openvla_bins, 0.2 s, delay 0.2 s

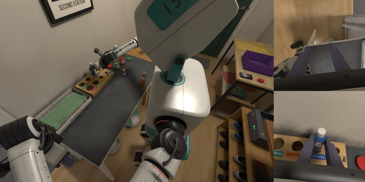R -350 -182 968, -71 14 69, 45 -66 60, 29. L -282 265 480, -5 65 76, -89 -37 26, 52. Base. Camera 728, 5 -66 -75

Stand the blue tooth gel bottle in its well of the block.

128 130 131 128 128 128 36 128 128 128 128 128 128 103 128 128 128
